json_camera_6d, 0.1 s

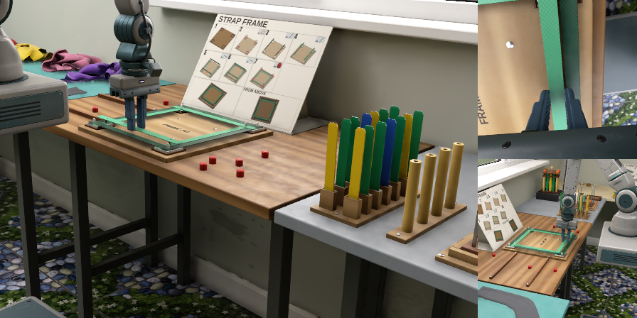R -243 -82 1457, -3 95 31, -71 20 -68, 18. Base. Camera 422, 3 -95 -31
{"arm": {"position": [-0.243, -0.082, 1.457], "rotation": [0.708, 0.237, -0.666, -0.706, 0.201, -0.679], "gripper": 0.018}, "base": [0.000, 0.000, 0.000]}

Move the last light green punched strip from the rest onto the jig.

{"arm": {"position": [-0.243, -0.076, 1.459], "rotation": [0.708, 0.236, -0.666, -0.706, 0.203, -0.679], "gripper": 0.000}, "base": [0.000, 0.000, 0.000]}
